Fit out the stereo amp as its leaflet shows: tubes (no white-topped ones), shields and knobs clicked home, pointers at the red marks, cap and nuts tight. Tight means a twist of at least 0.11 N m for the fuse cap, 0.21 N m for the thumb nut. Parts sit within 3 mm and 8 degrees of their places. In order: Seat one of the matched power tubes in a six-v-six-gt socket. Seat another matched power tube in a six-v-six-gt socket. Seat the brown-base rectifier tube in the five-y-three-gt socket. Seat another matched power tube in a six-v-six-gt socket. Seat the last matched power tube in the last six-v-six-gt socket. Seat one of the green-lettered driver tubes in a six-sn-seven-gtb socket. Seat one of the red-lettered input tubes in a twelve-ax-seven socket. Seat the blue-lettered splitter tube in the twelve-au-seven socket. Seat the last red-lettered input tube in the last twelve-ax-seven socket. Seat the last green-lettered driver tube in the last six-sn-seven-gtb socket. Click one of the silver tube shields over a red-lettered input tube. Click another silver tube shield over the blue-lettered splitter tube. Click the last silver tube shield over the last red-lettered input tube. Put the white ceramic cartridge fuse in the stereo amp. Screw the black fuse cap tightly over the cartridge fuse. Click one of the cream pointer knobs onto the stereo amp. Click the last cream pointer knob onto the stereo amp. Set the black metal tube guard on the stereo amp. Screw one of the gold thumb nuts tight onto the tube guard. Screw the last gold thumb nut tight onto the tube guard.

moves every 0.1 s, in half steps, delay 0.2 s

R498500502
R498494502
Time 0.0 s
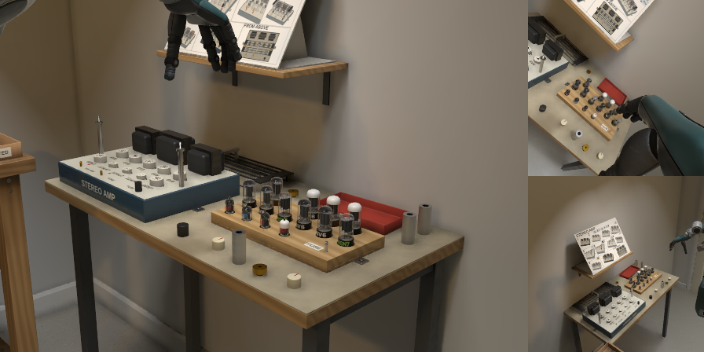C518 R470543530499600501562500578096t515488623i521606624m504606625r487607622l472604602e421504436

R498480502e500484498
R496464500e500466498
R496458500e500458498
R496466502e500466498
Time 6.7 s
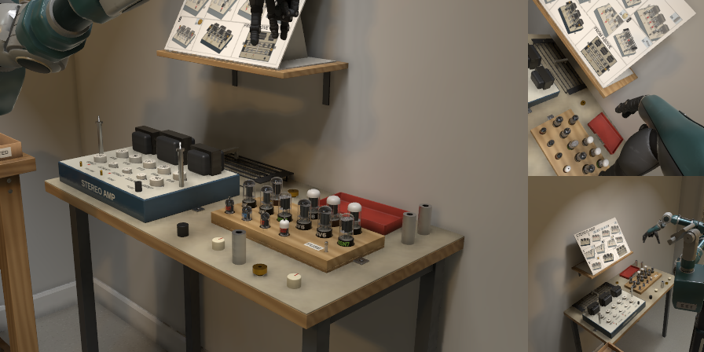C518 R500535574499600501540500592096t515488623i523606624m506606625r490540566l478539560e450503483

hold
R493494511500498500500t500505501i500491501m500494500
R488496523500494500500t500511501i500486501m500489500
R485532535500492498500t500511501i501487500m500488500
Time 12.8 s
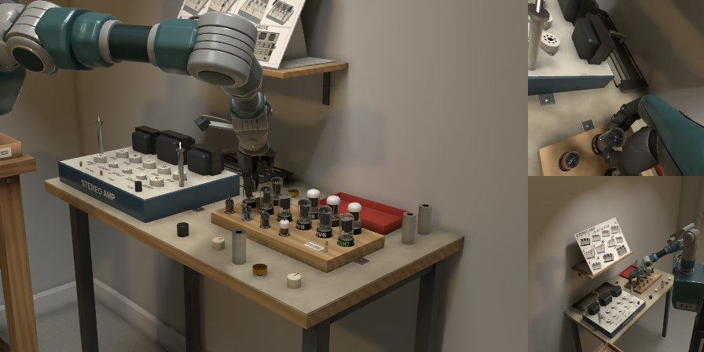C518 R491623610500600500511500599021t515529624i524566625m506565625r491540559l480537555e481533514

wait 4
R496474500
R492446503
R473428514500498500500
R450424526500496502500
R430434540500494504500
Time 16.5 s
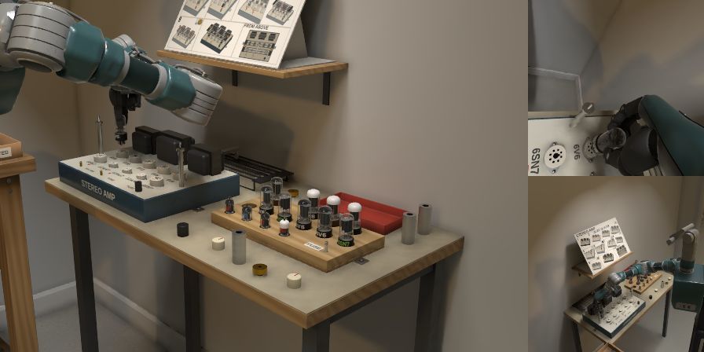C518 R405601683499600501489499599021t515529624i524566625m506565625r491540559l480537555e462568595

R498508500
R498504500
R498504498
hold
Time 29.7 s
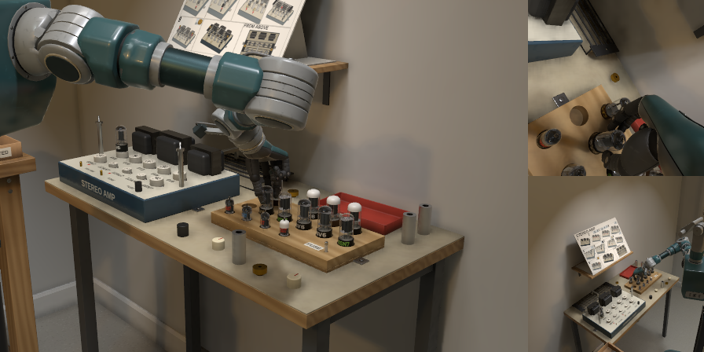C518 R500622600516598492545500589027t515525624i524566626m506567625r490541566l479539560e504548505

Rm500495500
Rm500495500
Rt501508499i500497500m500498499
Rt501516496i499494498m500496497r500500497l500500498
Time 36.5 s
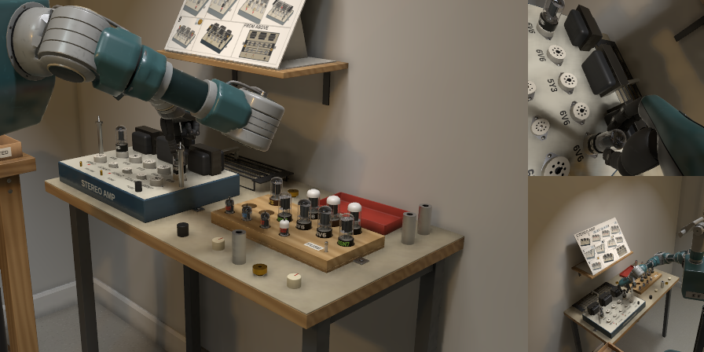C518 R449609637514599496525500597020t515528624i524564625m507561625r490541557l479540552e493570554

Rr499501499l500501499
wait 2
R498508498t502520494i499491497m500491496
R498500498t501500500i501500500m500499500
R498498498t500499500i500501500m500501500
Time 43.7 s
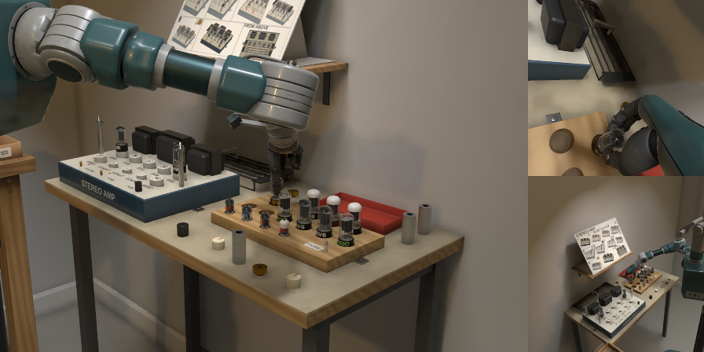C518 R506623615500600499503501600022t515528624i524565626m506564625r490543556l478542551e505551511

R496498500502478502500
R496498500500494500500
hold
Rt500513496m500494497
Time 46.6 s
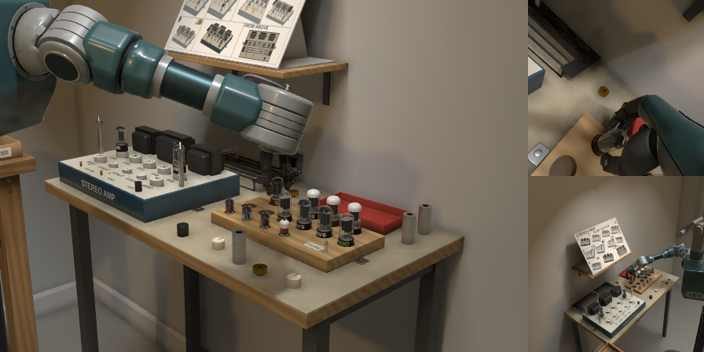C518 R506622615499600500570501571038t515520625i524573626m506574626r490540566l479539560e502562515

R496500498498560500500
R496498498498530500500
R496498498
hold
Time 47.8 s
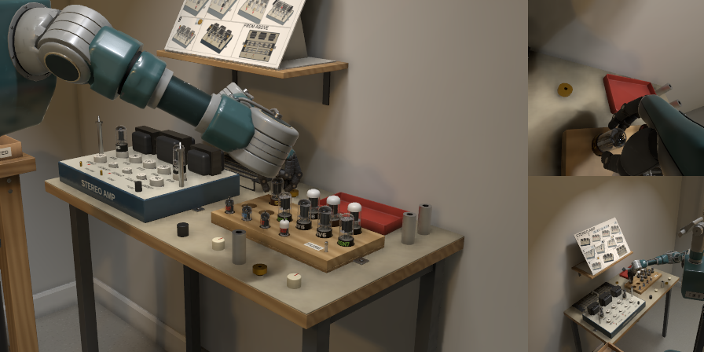C518 R506622615500600500599500515032t515523625i524570626m506570626r490540566l479539560e497574528

Rt500500499i500499499m500493499
Rt501512497i499494498m500495497r500500499l500500499
Rt502524492i498489496m499491495r500500497l500500498
Rt503527491i498488496m499490495l501500497
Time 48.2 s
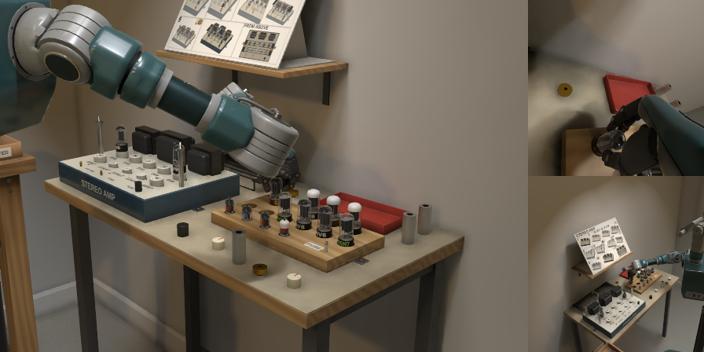C518 R506622615500600500599500515024t515525625i524564626m506564626r490540566l479539560e497574528

Rt503523493i498489497m499490496r500500497
Rm500490496r500500497l501501497
Rt503523493r500500497
Rt503524492i498487496r500500497l500500498
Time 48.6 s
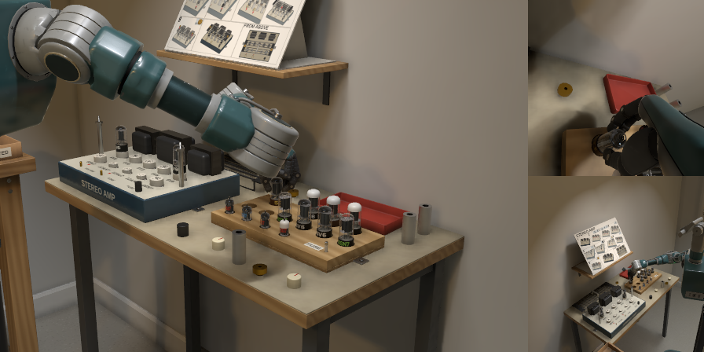C518 R506622615500600500599500515021t515528624i524564625m506563625r490540563l479539557e497574528

Rr500500497l500500498
Rm500489495l500500498
Rl501499500
hold
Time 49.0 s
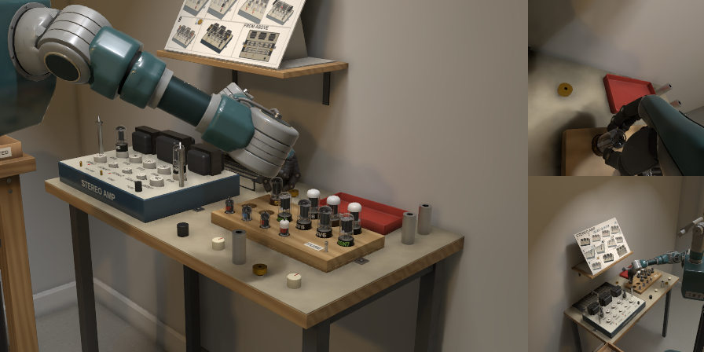C518 R506622615500600500599500515021t515528624i524564626m506564625r491540559l479539554e497574528

hold
hold
hold
Rm499489495
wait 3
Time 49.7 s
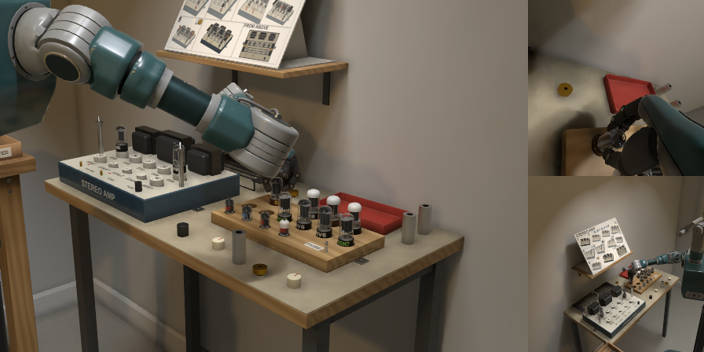C518 R506622615500600500599500515021t515528624i524564626m507564625r491540558l480538554e497574528

hold
R498474500
R494448501500498500500
R477430506498486500500
R457428512498474500500
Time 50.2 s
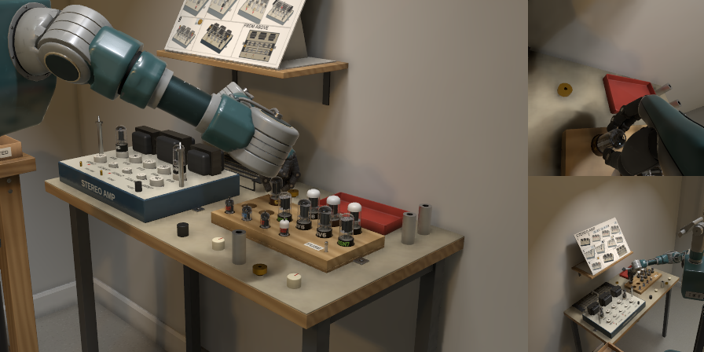C518 R506621615500600500599500515021t515528624i524564626m506564625r491540558l480538554e497573528

R446440518498468500500
R442458519496466500500e505486516
R440468521496464500500e502490518
R440470523496462498500e502492520
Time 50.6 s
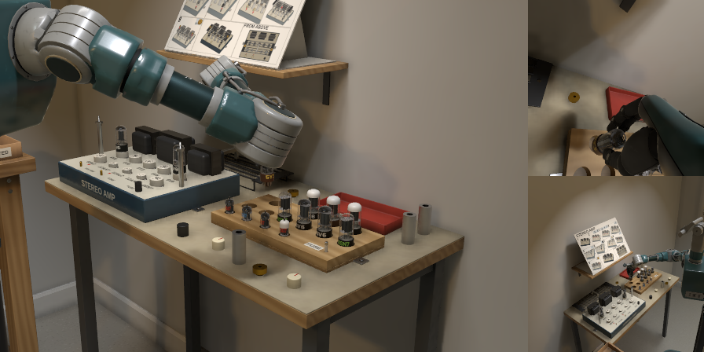C518 R499606617500600499595500531021t515528624i524564626m506564625r491540558l480538554e499570530

R440470523496462498500
R440470525498464500500
R441470527498464500500
R441470527498464498500
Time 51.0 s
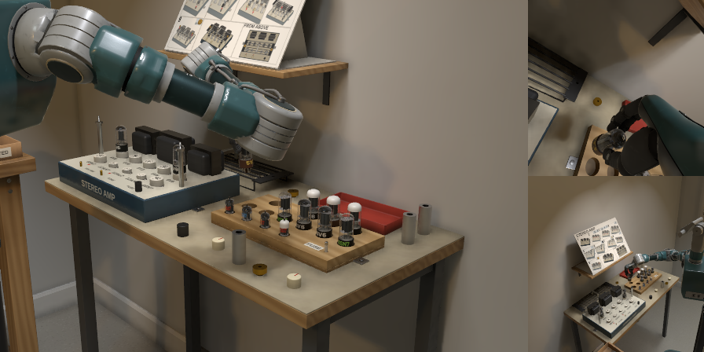C518 R486600622503600496583500555021t515528624i524564626m506564625r491540558l480538554e499568535

R441472527498464498500
R443472529498464500500
R445474531498462500500
R447476534500462500500
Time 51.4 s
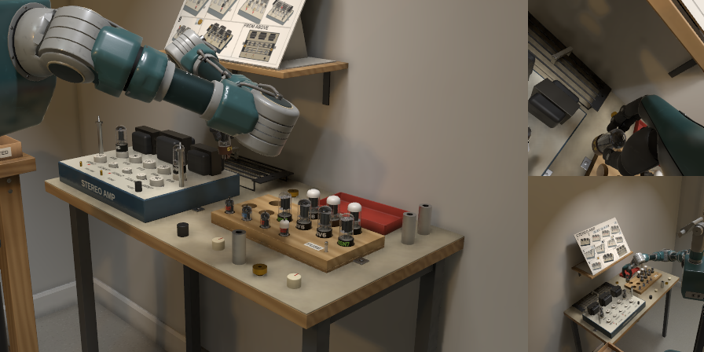C518 R474594627506600495565500576021t515528624i524564626m506564625r491540558l480538554e498568542

R447476534500464500500
R447478534500464500500
R449482534502464500500e494490528
R451486534502464502500
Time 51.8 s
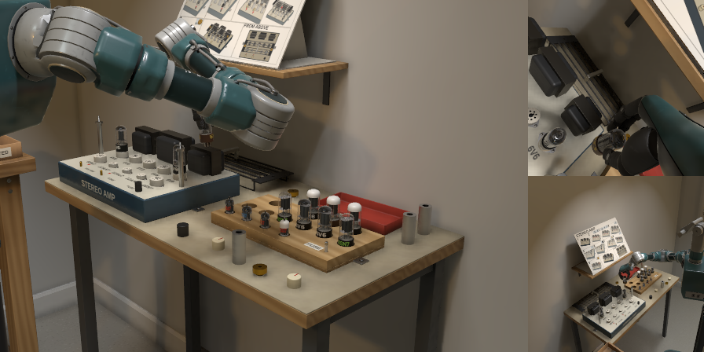C518 R463589634507600496542500591021t515528624i524564626m506563625r491540558l480538554e496567550

R449490532502462502500
R449494534502462502500
R451496534500464504500
R451500534500464504500
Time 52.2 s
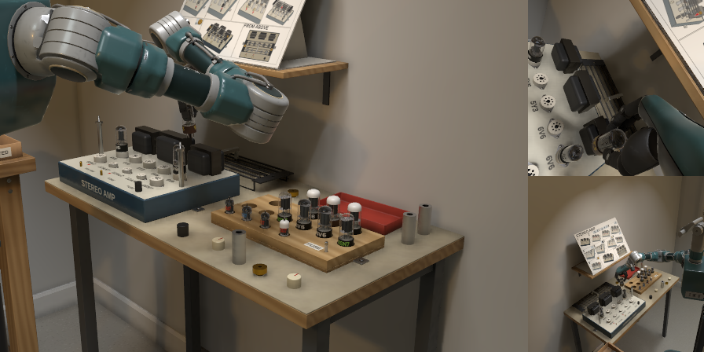C518 R452586642508600499515500599021t515528624i524564626m506563625r491540558l480538554e494566556

R451506532502464504500
R451510532502464504500
R451514532499464506500
R451516532499464506500
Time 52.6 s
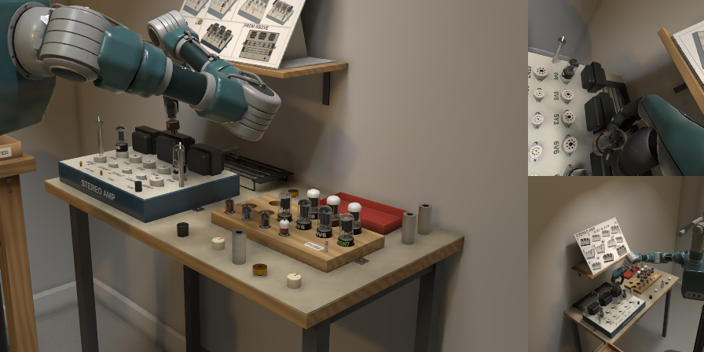C518 R442586649506600500488501599021t515528624i524564626m506563625r491540558l480538554e491567563

R451524532499464506500
R453530530500466504500
R464536521500474504500
R475536512500484502500
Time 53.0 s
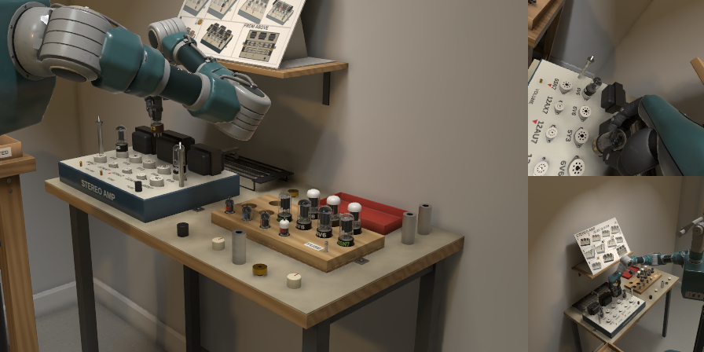C518 R432590656502600500461501592021t515528624i524564626m506563625r491540558l480538554e486568569

R488524505
R494506501502498500500
hold
hold
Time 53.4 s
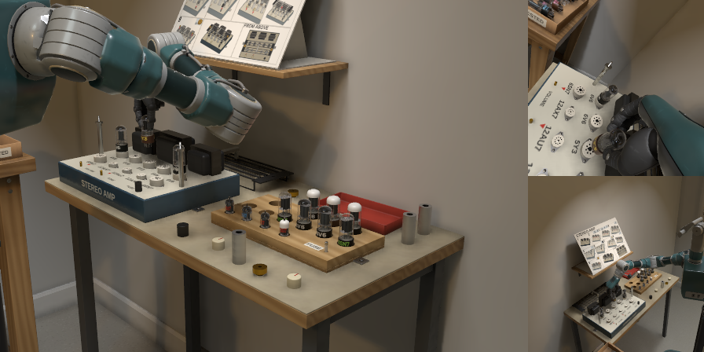C518 R426597660500600499449501586021t515528624i524564626m506563625r491540558l480538554e482571572

R498510500500508500500
R500522502498514502500
R498530502498514502500
R498530502500512500500
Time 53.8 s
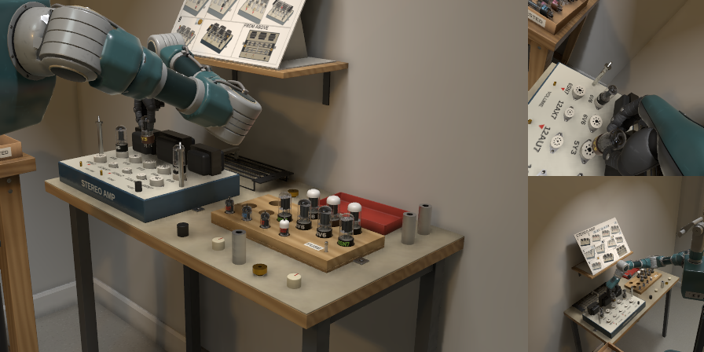C518 R426597660500600500449500586021t515528624i524564626m506563625r491540558l480538554e482572572

R498524500
R498518498
R498510498
R498506500
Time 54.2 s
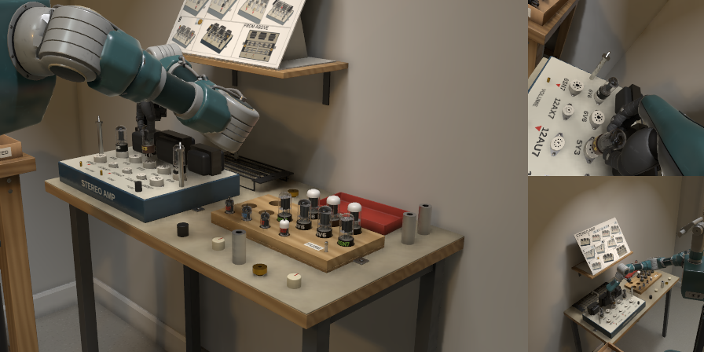C518 R426604661499600499458500591021t515528624i524564626m506563625r491540558l480538554e481575571

R498504500
hold
hold
R496502498
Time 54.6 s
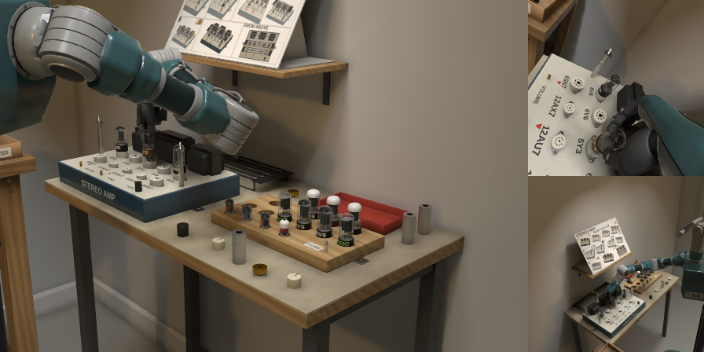C518 R426606661499600500458500591021t515528624i524564626m506563625r491540558l480538554e480576570

hold
R498504500
R498502500
hold
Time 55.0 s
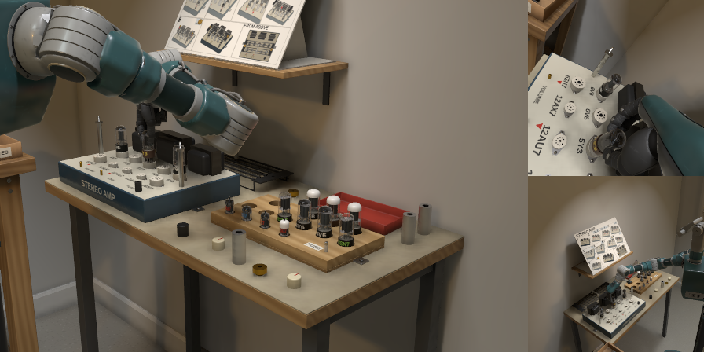C518 R426606660499600500458500591021t515528624i524564626m506563625r491540558l480538554e480576570

hold
hold
Rt500505499i499497499m500498499r499500508l499501506
R498502498t502517495i499491497m500493497r499501506l499501504
R498506498t503527491i498486496m499487495r500502501l500501500
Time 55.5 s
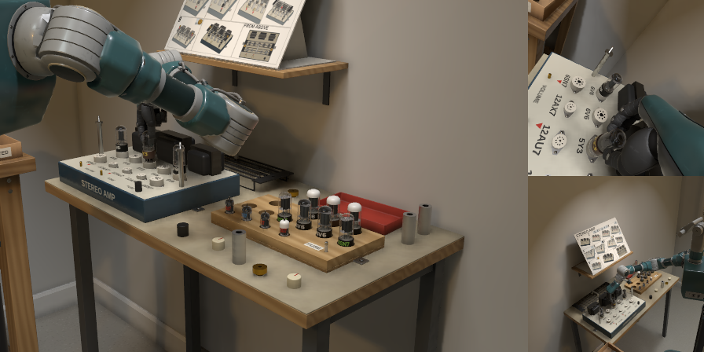C518 R426607661499600500458500591021t515528624i524564626m506563625r491540558l480538554e480576570

R498510500t504532487i497483494m499485493r500500497
R498510500t504533487m499485493r500500497
R496510500i497483494m500485493r500500497l501501498
R496508498t504533487m500484493l501501498
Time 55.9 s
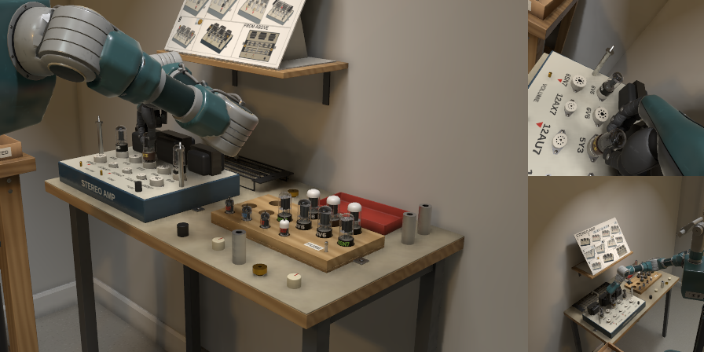C518 R426608661499600500458500591021t515528624i524564626m506564625r490541562l479540556e480577569

R498510498t504535485i497481493r500501497l500501498
R498514498t505537484m499482492l500500498
R498518498r500501498l500500498
R498522498l500501498
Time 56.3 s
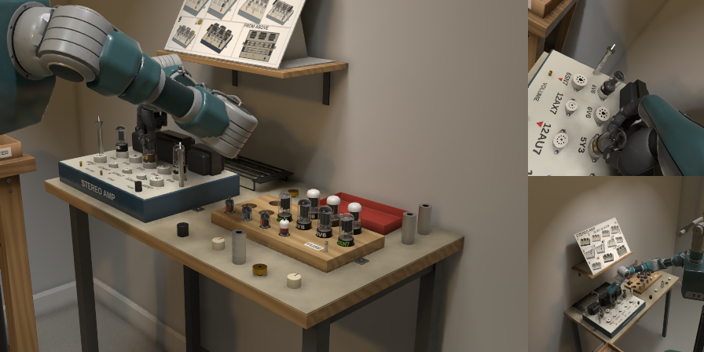C518 R426609661499600500458500591020t515529624i524564626m507564625r490541559l479541553e480577569

hold
Rm499483492r499501499
hold
hold
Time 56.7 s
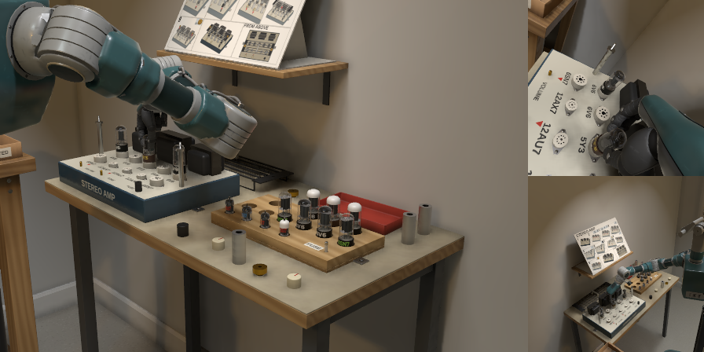C518 R426609661499600501458499591020t515529624i524564625m507563625r490542556l478542551e480577569

R498510498t502520494i498490497m499491497
R498502498t500501500i500499500m500499500
R498502498t500499500i500501500m500501500r501500500
R498498498t500499500i500502500m500502500
R496476498t500499500i500502500m500502500e508484505
R500452496t500498500i500503500m500503500
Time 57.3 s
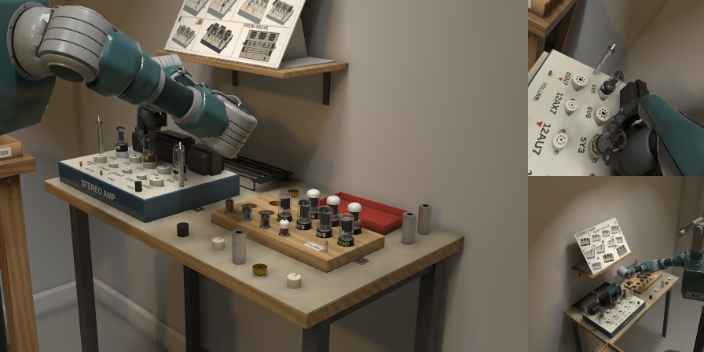C518 R426609661499600500458500591024t514526625i524565626m507564625r490543556l478542551e480577569

R513434483500502500500t500493500i500508500m500508500r500499504l500499503
R533432467500504500500t501493500i499508500m500508500
R555450446500504500500r500497504l500498506
R570476432498506498500t500498500r499499505l500499503
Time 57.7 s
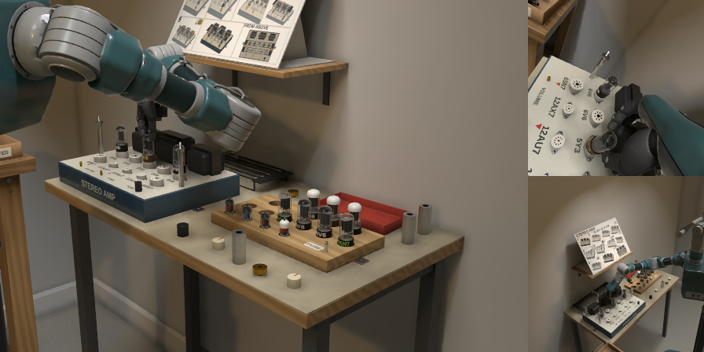C518 R428601659499600500458500591031t514523625i524569626m507569625r491542557l478541551e482573570

R577494426498506498500l500500503
R577500426500506500500r500501503
R577502426500506500500t500501500r500500502l501500502
R577502424498506500500r500500502
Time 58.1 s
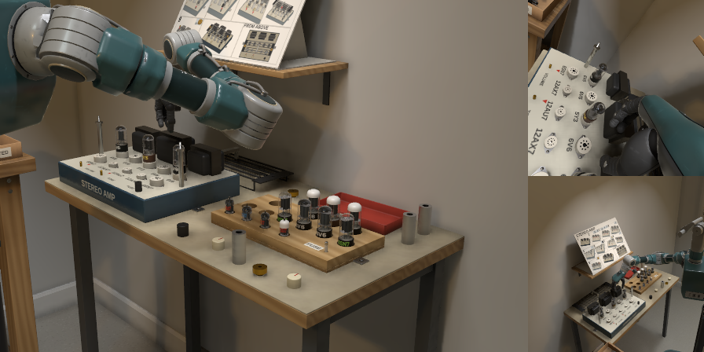C518 R442594646500600500462500593042t515518625i523575626m507574625r490540564l478540557e493569556

R577504426498506500500
R577506426500506498500l500499501
R578506426500506498500
R578506426500506500500
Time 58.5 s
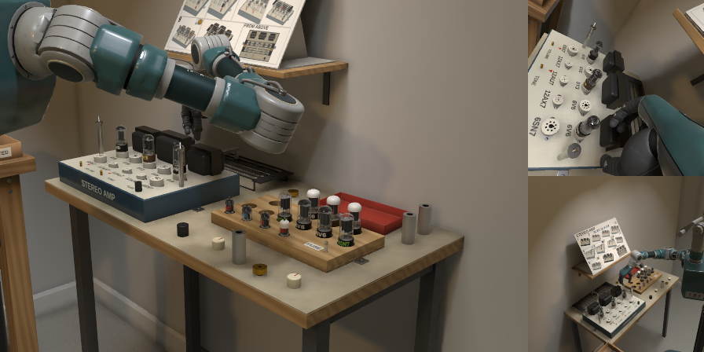C518 R460595630499600500467500594041t515519625i523575626m507575625r490540566l479540559e501565534

R577508426500506500500
R577508426498506500500
R577508426498506500500
R577508426500508498500
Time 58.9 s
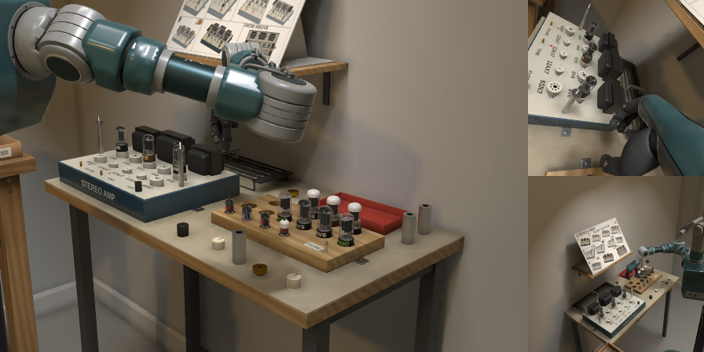C518 R478597615499600500471500596041t515519625i523575626m507575625r490540566l478539559e504553512

R577508426500508498500
R577508426500506500500
R578510428500506500500
R578512428500506498500
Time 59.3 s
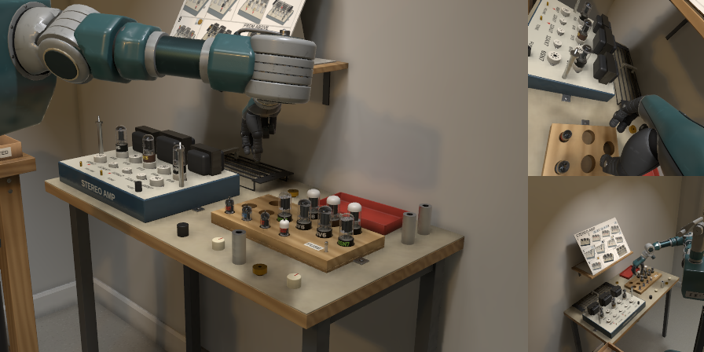C518 R495599599500600500477500597041t515519625i523575626m507575625r490540566l478539559e502535495

R577514426500506500500e482460472
R577514426500506500500
R574518428500506500500
R568524433498506498500
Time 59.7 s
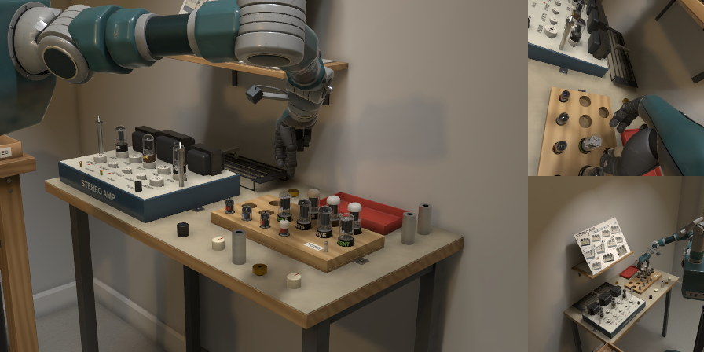C518 R513602584500600500481500598041t515519625i523575626m507575625r490540566l478539559e498521488

R550530452498504498500
R531532470500502500500
R511522487
hold
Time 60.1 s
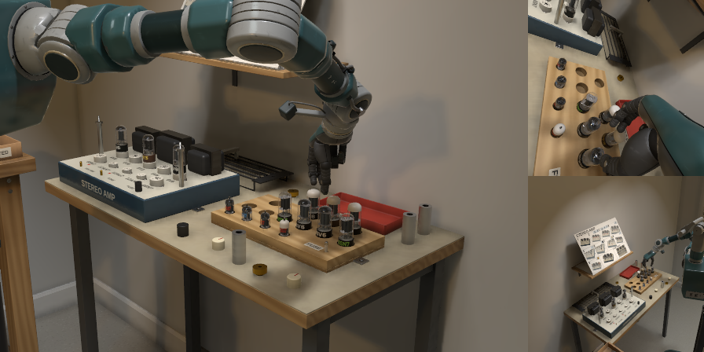C518 R528608570500600500485500599041t515519625i523575626m507575625r490540566l478539559e497520485

hold
hold
R496514496498502498500
R496530496
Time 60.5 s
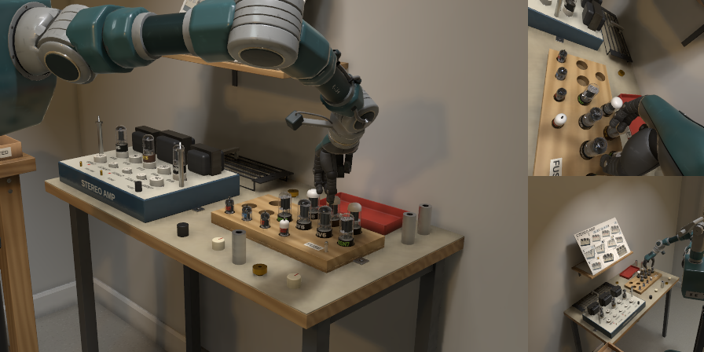C518 R530611569500600500486500599041t515519625i523575626m507575625r490540566l478539559e497521485

R496540496
R496542498
R496540500
R498530500
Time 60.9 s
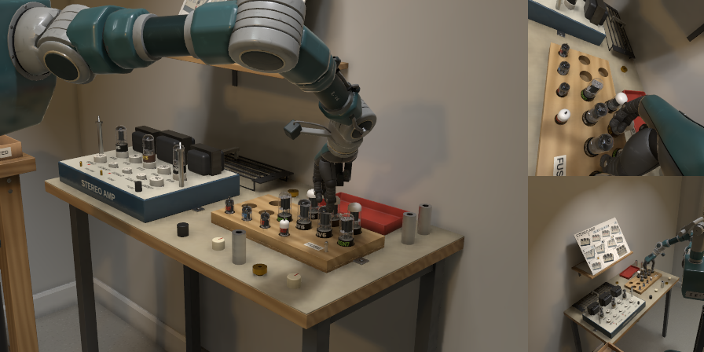C518 R530616568500600500486500599041t515519625i523575626m507575625r490540566l478539559e498523486

R498514500
R498502500
hold
R496498500
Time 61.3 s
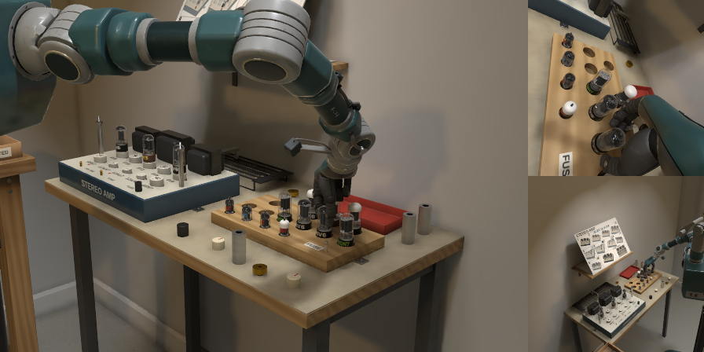C518 R530623568500600500486501599041t515519625i523575626m507575625r490540566l478539559e499526488

Rt500504500i500496500m500497500
Rt500506500i500494500m500495500
Ri500494500m500495500
Rt500505500i500493500m500495500
Rt500505500i500493500m500495500
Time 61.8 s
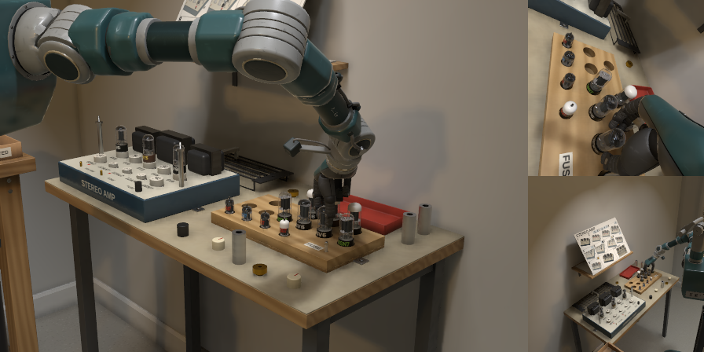C518 R529623568500600500486500599033t515523625i523570626m506571625r490540566l478539559e499526488

Rt500505500i500493500m500495500
Rt500500499i500498500m500495500
Rt500500499i500499499m500495500
Rt501509498i499493498m500498499
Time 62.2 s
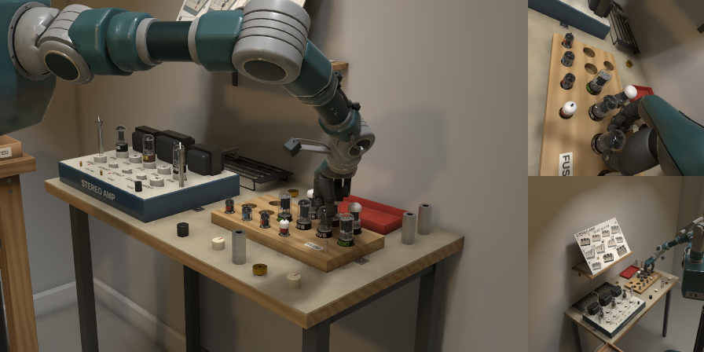C518 R529623568500600500486500599024t515526625i524565626m506566625r490540566l478539559e499526488

Rt502522495i499488497m499494497r500500497l501501498
Rt503527492i498486496m499491495
Rt502524492r500500497l501500497
Ri497485495r500500497l500500498
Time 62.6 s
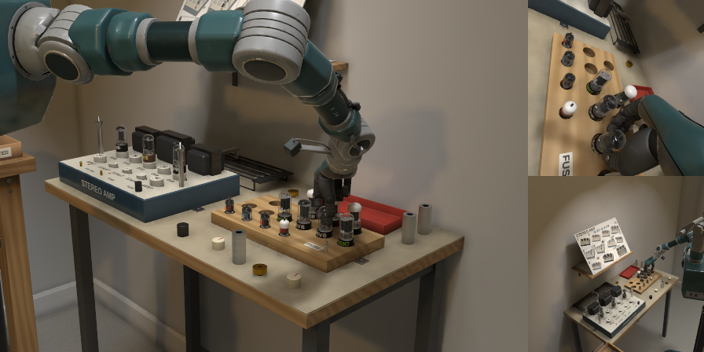C518 R529623568500600500486500599022t515527624i524564626m506564625r490540565l479539559e499526488

Rr500500497l500500498
Rt503522493r500500497l500500498
hold
Rr500501497l501501498
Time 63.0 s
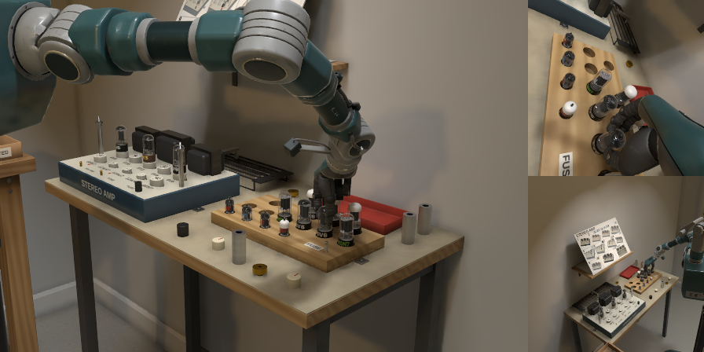C518 R529623568500600500486500599020t514528624i525564626m506563625r490540561l479540555e499526488

Rl502499500
hold
Rl501498501
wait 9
Re500508498
hold
Re500514496
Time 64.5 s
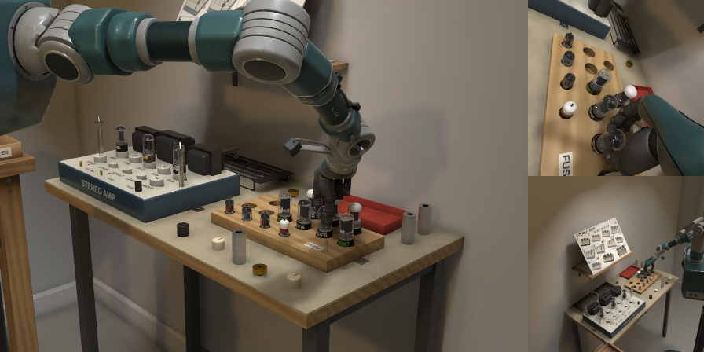C518 R529623568500600500486500599021t514528624i525564626m506563625r490541558l480538554e499526488

R496496498
R496476500
R494452499
R480426502e484476475
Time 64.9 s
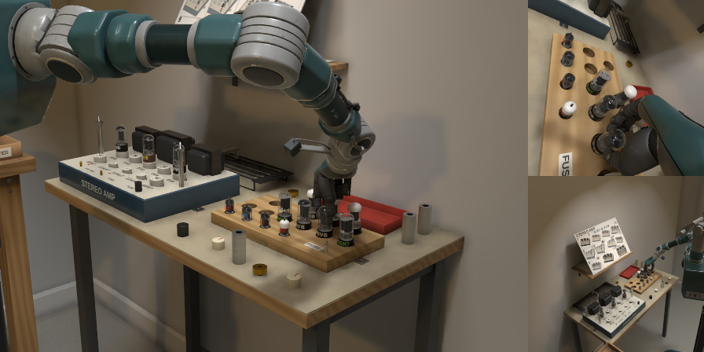C518 R530623568501600500486500599020t514528624i525564626m506563625r490541558l480538554e499528487

R457414504500502502500e477470466
R439414509
R424424516500502502500
R418434525500504502500
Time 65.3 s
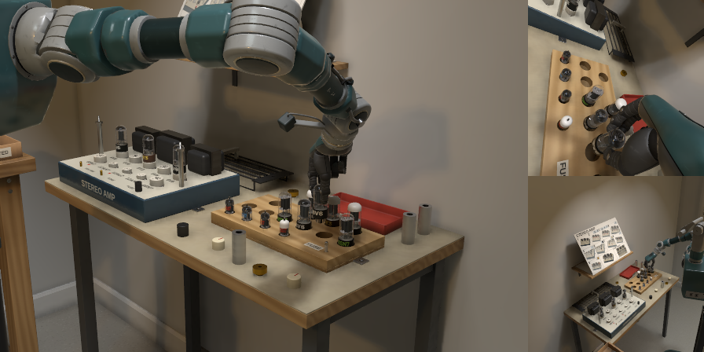C518 R527611568501600500486500599020t514528624i525564626m506563625r490541558l480538554e495522481

R417440533500504502500
R416448543500504504500
R415454553
R417462561500502502500
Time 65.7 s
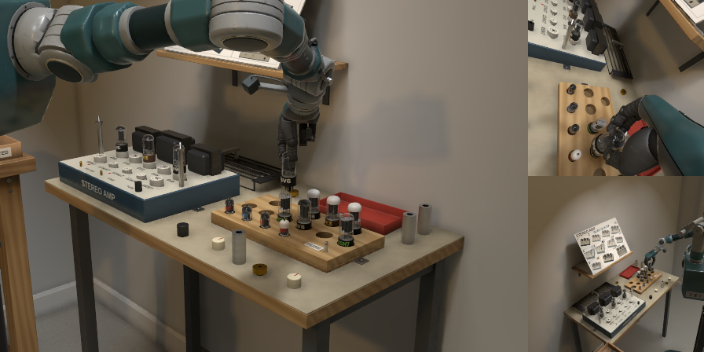C518 R509594573499600499489501599020t514528624i525564626m506563625r490541558l480538554e491514477

R418466565500504502500
R420470569500504504500
R422474572500504504500
R423478574502504502500
